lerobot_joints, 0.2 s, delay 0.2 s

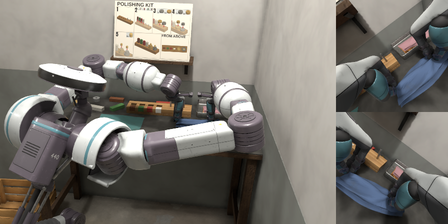R joints -20 119 65 103 96 -51 11, 822 -295 841, 0 0 -100, 87 49 0, 0, tips 20 47 153, 28 65 155, 6 67 153. L joints 146 13 -93 103 67 -99 107, 749 -138 840, 1 1 -100, -94 -33 -1, 0, tips 21 -44 152, 30 -61 154, 5 -57 152. Torso joints 166. Base. Camera -586 -866 1582, 78 46 -43, 52 -85 3
{"right_j1.pos": -19.7, "right_j2.pos": 118.6, "right_j3.pos": 65.1, "right_j4.pos": 102.8, "right_j5.pos": 96.1, "right_j6.pos": -51.0, "right_j7.pos": 11.4, "right_grip.pos": 0, "right_thumb_x.pos": 20.0, "right_thumb_y.pos": 47.2, "right_thumb_z.pos": 153.5, "right_index_x.pos": 28.1, "right_index_y.pos": 64.8, "right_index_z.pos": 155.5, "right_middle_x.pos": 6.3, "right_middle_y.pos": 66.7, "right_middle_z.pos": 153.1, "left_j1.pos": 145.8, "left_j2.pos": 12.8, "left_j3.pos": -93.3, "left_j4.pos": 102.8, "left_j5.pos": 67.3, "left_j6.pos": -98.8, "left_j7.pos": 106.8, "left_grip.pos": 0, "left_thumb_x.pos": 21.1, "left_thumb_y.pos": -43.9, "left_thumb_z.pos": 151.9, "left_index_x.pos": 30.1, "left_index_y.pos": -60.7, "left_index_z.pos": 154.3, "left_middle_x.pos": 5.4, "left_middle_y.pos": -57.3, "left_middle_z.pos": 152.5, "t1.pos": 166.4, "forward.pos": 0.0, "left.pos": 0.0, "turn_left.pos": 0.0}

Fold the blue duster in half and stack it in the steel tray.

{"right_j1.pos": -17.9, "right_j2.pos": 117.6, "right_j3.pos": 65.5, "right_j4.pos": 103.6, "right_j5.pos": 96.4, "right_j6.pos": -51.8, "right_j7.pos": 11.3, "right_grip.pos": 0, "right_thumb_x.pos": 24.1, "right_thumb_y.pos": 71.1, "right_thumb_z.pos": 144.5, "right_index_x.pos": 28.5, "right_index_y.pos": 47.0, "right_index_z.pos": 148.6, "right_middle_x.pos": 6.5, "right_middle_y.pos": 63.2, "right_middle_z.pos": 151.6, "left_j1.pos": 147.6, "left_j2.pos": 12.5, "left_j3.pos": -92.6, "left_j4.pos": 103.2, "left_j5.pos": 68.2, "left_j6.pos": -100.0, "left_j7.pos": 107.0, "left_grip.pos": 0, "left_thumb_x.pos": 23.8, "left_thumb_y.pos": -61.2, "left_thumb_z.pos": 146.1, "left_index_x.pos": 28.8, "left_index_y.pos": -46.5, "left_index_z.pos": 148.1, "left_middle_x.pos": 6.0, "left_middle_y.pos": -54.2, "left_middle_z.pos": 150.8, "t1.pos": 166.3, "forward.pos": 0.0, "left.pos": 0.0, "turn_left.pos": 0.0}
